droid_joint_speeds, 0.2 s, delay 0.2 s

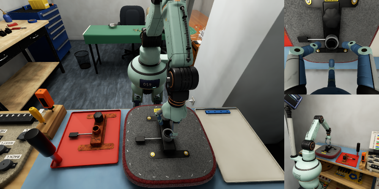R joints -6 33 92 0 49 -55, 538 54 185, 1 0 -100, 49 87 1, 63, tips 0 -40 146, 34 19 146, -34 20 146. Torso joints 312. Base. Camera 866 -79 679, -73 2 -68, 2 100 1

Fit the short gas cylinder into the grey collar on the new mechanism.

[-0.02, 0.00, 0.00, -0.02, 0.00, 0.03, 0.55, 0.000, 0.000, 0.000, 0.000, 0.000, 0.000, 0.000, 0.000, 0.000, 0.000, 0.005, -0.113, 0.00]
